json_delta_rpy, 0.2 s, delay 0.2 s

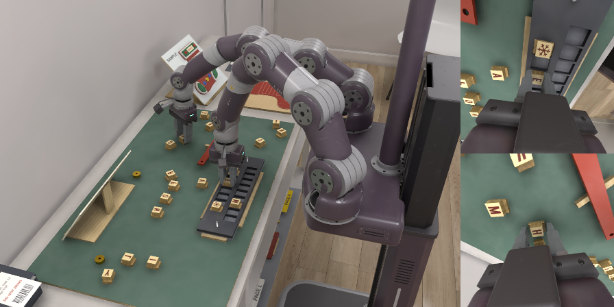R 607 -185 35, 6 2 -100, -84 54 -4, 39. L 385 8 43, -1 -1 -100, -100 0 1, 23. Base. Camera 21 1082 991, 25 -76 -60, -95 -30 -2

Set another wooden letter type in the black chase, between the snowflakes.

{"left": {"rotation": {"roll": 0.0, "pitch": 0.0, "yaw": -0.2}, "grip": 0.21}}
